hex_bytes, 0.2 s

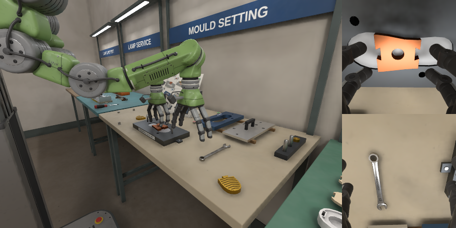R 62 224 543, 0 100 0, -60 0 80, 126, tips 18 -74 147, 18 74 147, -18 74 147, -18 -74 147. L -72 267 775, 1 100 1, -60 0 80, 77, tips 18 45 146, 18 -48 147, -18 -45 146, -18 45 146. Base. Camera 325, -1 29 96, 100 3 0

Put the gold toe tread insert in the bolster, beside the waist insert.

8567357F08008008000008008008008008008008008008008008008007FE9086EA80D7FAAEC676800800800800821802800800800800800800800800800
